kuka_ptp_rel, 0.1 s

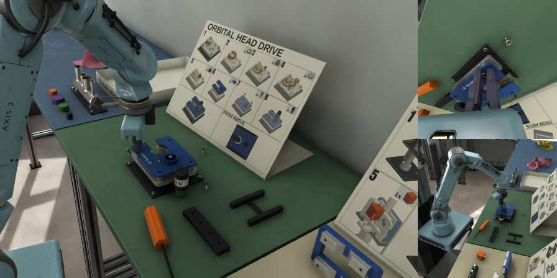R joints -30 19 14 113 -22 56 54, 388 283 66, 1 -1 -100, 37 93 0, 8. Torso joints 423. Base. Camera 221 -458 542, 36 77 -52, 92 -40 5

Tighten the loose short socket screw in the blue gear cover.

PTP_REL {A1 -1.28, A2 -0.18, A3 -1.65, A4 0.13, A5 0.69, A6 -0.07, A7 11.20}
GRIP(0.0)
